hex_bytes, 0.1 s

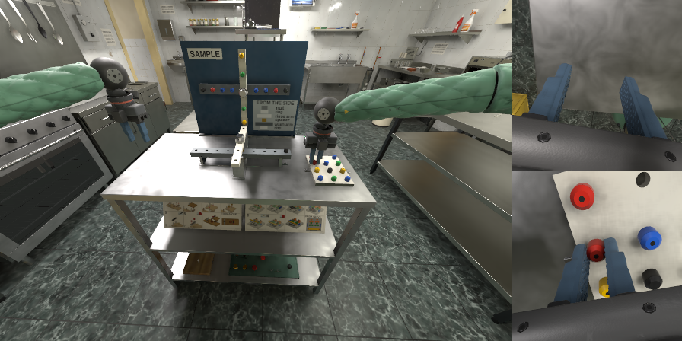R 246 399 590, 0 100 0, 100 0 -4, 17. L -435 289 578, 0 100 0, 99 0 -15, 50. Camera 431, 0 61 80, 100 0 0

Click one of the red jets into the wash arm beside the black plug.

8067E1761800800800FF58008008008008008008B6
